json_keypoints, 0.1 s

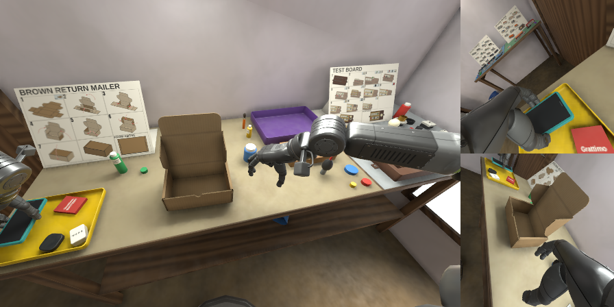R 422 -212 117, 0 0 -100, 71 70 0, 74, tips 15 2 124, 24 91 126, 6 91 125, -10 40 66, -22 39 59. L 472 495 58, 0 0 -100, -1 -100 0, 61, tips 15 -9 124, 23 -85 125, 7 -85 125, -10 -43 56, -22 -42 51. Base. Camera 115 -19 540, 70 -18 -69, -23 -97 2
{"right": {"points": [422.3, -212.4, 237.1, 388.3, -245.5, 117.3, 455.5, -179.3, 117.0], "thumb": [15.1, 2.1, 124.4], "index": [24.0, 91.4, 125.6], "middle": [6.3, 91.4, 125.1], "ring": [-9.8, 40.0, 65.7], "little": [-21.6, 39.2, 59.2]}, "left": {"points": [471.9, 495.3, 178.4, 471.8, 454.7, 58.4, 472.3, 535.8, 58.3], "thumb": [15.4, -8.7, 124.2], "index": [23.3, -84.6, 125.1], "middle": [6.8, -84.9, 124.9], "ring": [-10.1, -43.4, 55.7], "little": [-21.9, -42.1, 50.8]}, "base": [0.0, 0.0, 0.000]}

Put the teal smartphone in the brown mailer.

{"right": {"points": [422.3, -212.3, 237.0, 388.3, -245.3, 117.1, 455.6, -179.1, 116.9], "thumb": [15.2, 2.0, 124.4], "index": [24.1, 90.8, 125.6], "middle": [6.2, 90.9, 125.1], "ring": [-9.8, 40.0, 65.6], "little": [-21.4, 39.2, 59.3]}, "left": {"points": [469.4, 468.2, 185.3, 465.8, 435.2, 65.4, 473.1, 500.8, 65.3], "thumb": [16.2, -25.3, 122.6], "index": [23.4, -77.1, 125.5], "middle": [6.6, -77.8, 124.4], "ring": [-10.2, -43.7, 55.4], "little": [-21.2, -41.4, 50.6]}}
